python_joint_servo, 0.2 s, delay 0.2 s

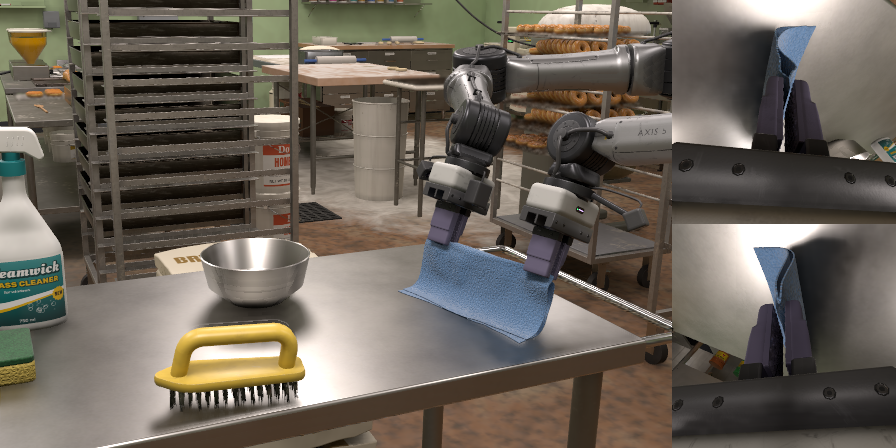R joints 87 33 -98 96 68 -67 -36, 608 -121 84, 38 10 -92, -89 -23 -39, 7. L joints 91 22 -102 100 65 -80 7, 561 57 85, 38 10 -92, 89 23 40, 7. Torso joints 316. Base. Camera 1224 893 423, -38 -89 -26, -92 39 1
right.servo_j([1.525, 0.572, -1.702, 1.673, 1.189, -1.169, -0.627])
right.gripper.move(0.007)
left.servo_j([1.582, 0.382, -1.783, 1.744, 1.132, -1.398, 0.128])
left.gripper.move(0.007)
torso.move(0.316)
base.move(0.000, 0.000, 0.000)

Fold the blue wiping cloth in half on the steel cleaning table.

right.servo_j([1.427, 0.682, -1.763, 1.905, 0.803, -1.068, -0.358])
right.gripper.move(0.005)
left.servo_j([1.531, 0.338, -1.907, 1.901, 0.842, -1.461, 0.405])
left.gripper.move(0.004)
